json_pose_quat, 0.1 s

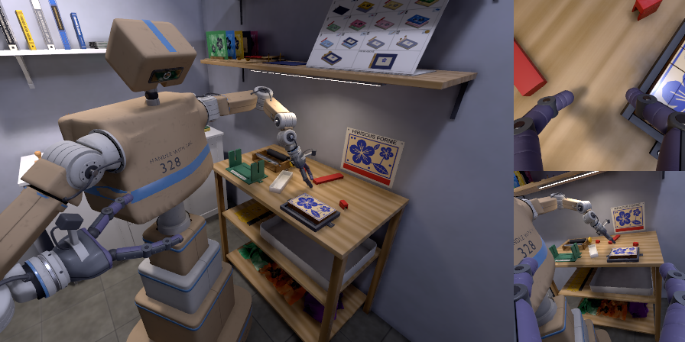R 263 -320 335, 20 98 -7, 95 -22 -25, 126, tips 0 -74 146, 0 74 147. L 462 408 66, 51 6 -86, 14 -99 1, 55, tips 0 36 146, 0 -35 147. Base. Camera 597 -592 634, -33 82 -46, 93 37 -1
{"right": {"position": [0.263, -0.320, 0.335], "rotation": [0.492, -0.620, -0.387, -0.472], "gripper": 0.126, "thumb": [0.000, -0.074, 0.146], "index": [0.000, 0.074, 0.147]}, "left": {"position": [0.462, 0.408, 0.066], "rotation": [0.012, -0.961, -0.067, -0.268], "gripper": 0.055, "thumb": [0.000, 0.036, 0.146], "index": [0.000, -0.035, 0.147]}, "base": [0.000, 0.000, 0.000]}

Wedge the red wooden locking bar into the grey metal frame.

{"right": {"rotation": [0.493, -0.620, -0.387, -0.472]}, "left": {"position": [0.479, 0.447, 0.066], "rotation": [0.039, -0.950, -0.145, -0.272], "gripper": 0.056, "thumb": [0.000, 0.037, 0.146], "index": [0.000, -0.036, 0.147]}}
